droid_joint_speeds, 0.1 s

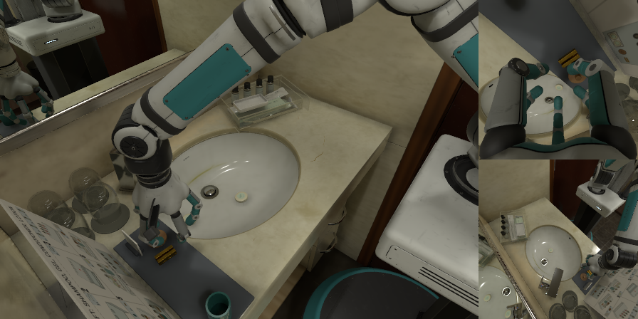R joints -40 40 89 0 52 50, 518 384 884, 0 -1 -100, 99 -17 0, 59, tips 0 -38 147, 35 -12 147, 22 30 147, -22 30 146, -36 -12 147. Torso joints 643. Base. Camera 149 565 1416, 50 -54 -68, -76 -65 -4

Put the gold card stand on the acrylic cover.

[-0.15, 0.10, -0.13, 0.00, 0.03, 0.15, 0.63, 0.000, 0.000, 0.000, 0.000, 0.000, 0.000, 0.000, 0.000, 0.000, 0.000, 0.000, 0.000, 0.000, 0.000, 0.000, 0.000, 0.000, 0.000, 0.00]
